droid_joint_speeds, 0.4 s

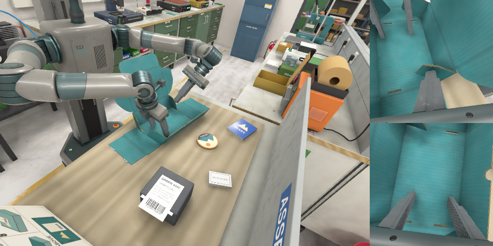R joints 101 27 -98 84 -68 72 -35, 678 -55 29, 1 35 -94, 100 -2 0, 70. L joints 89 37 -75 82 -59 89 -47, 624 118 73, -25 -55 -80, -97 16 19, 0. Torso joints 546. Base. Camera 1092 -506 584, -42 65 -64, 78 62 12

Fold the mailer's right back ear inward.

[0.00, 0.00, 0.00, 0.00, 0.00, 0.00, 0.00, 0.45, -0.03, 0.06, 0.02, 0.07, -0.10, -0.13, 0.01, 1.00, 0.000, 0.000, 0.000, 0.000]
